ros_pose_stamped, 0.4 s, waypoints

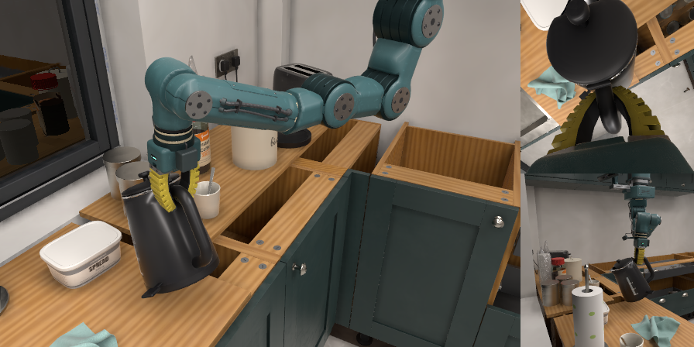R 290 413 263, 9 -1 -100, -31 -95 -2, 13. Base. Camera -170 934 695, 42 -77 -48, -88 -47 0
pose: {position: {x: 0.2904, y: 0.4131, z: 0.2626}, orientation: {x: -0.986, y: 0.157, z: -0.048, w: 0.003}}
gripper: {position: 0.0132}
base: {forward: 0.0000, left: 0.0000, turn_left: 0.000}

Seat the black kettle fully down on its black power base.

pose: {position: {x: 0.2905, y: 0.4136, z: 0.2654}, orientation: {x: -0.986, y: 0.157, z: -0.049, w: 0.003}}
gripper: {position: 0.0093}
base: {forward: -0.0001, left: 0.0000, turn_left: 0.000}
